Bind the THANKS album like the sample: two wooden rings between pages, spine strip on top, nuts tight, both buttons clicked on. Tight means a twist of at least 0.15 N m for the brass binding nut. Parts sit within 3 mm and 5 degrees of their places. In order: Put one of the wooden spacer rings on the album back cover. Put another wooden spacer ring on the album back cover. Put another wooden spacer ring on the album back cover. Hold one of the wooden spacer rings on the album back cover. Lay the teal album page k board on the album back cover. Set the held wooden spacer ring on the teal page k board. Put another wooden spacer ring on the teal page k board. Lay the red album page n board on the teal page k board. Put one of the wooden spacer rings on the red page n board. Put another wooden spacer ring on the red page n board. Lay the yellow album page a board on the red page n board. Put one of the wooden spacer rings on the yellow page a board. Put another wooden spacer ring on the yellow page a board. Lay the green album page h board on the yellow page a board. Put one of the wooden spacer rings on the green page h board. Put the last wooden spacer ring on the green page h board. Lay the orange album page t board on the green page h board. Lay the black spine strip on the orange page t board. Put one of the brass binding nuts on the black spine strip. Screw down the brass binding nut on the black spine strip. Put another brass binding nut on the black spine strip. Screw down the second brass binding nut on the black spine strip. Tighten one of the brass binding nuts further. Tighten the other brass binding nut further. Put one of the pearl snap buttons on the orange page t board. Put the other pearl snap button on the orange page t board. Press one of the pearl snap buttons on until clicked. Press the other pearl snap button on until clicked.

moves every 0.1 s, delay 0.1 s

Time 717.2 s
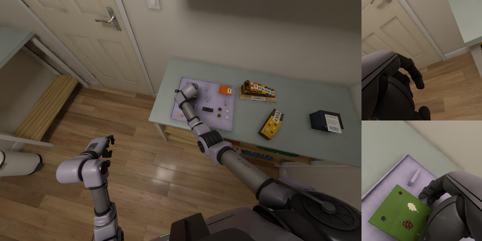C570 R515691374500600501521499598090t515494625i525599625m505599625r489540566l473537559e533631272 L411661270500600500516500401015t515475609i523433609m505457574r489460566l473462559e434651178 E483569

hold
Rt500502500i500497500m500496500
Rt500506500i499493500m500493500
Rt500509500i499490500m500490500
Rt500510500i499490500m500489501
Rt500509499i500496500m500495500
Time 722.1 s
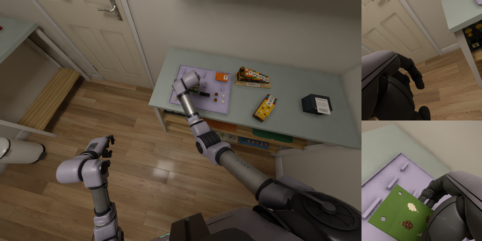C570 R516666375500600501523499597070t515503624i524589625m505589625r488543556l472540551e530628272 L410658273500600500514500401015t515475609i523433609m505457574r489460566l473462559e432648180 E483569

R535500491500492500500
R552501488500488500500
R560500486500486500500
R563500485500485500500
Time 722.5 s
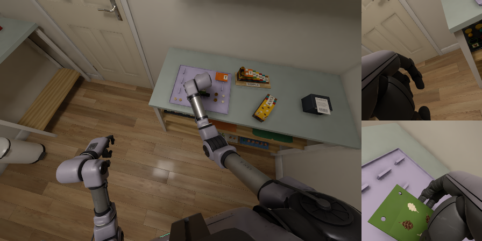C568 R536665376500600502507498600070t515503624i524589625m505589625r488543556l472540551e547636272 L413658277500600500515500401015t515475609i523433609m505457574r489460566l473462559e435647184 E483569

R562500485499485500500
R562500486499485500500
R562499486500486500500
R563500485500486500500
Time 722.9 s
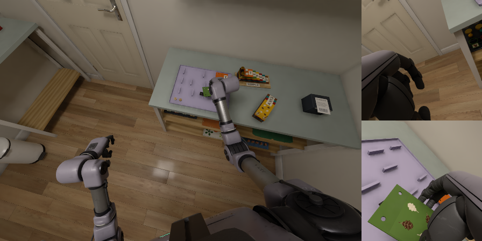C568 R562665370500600502486499599070t515503624i524589625m505589625r488543556l472540551e575640268 L413658277500600500515500401015t515475609i523433609m505457574r489460566l473462559e435647184 E483569

R562500485499485500500
R563500485499485501500
R564500485500485501500
R563500485500485501500
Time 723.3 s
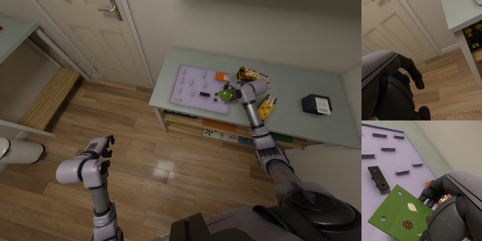C568 R588665363500600501465499594070t515503624i524589625m505589625r488543556l472540551e608631261 L414658277500600500515500401015t515475609i523433609m505457574r489460566l473462559e435647184 E483569

R563500485500485501500
R562501486500486501500
R564503485500486500500
R563505485499486500500
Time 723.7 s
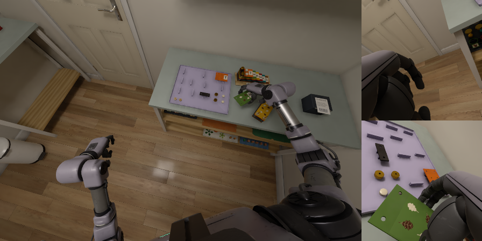C568 R613666357500600501446499584070t515503624i524589625m505589625r488543556l472540551e632611256 L413658277500600500515500401015t515475609i523433609m505457574r489460566l473462559e435647184 E483569

R561506486499486501500
R560508486500485501500
R560509486500485500500
R547509488500488500500
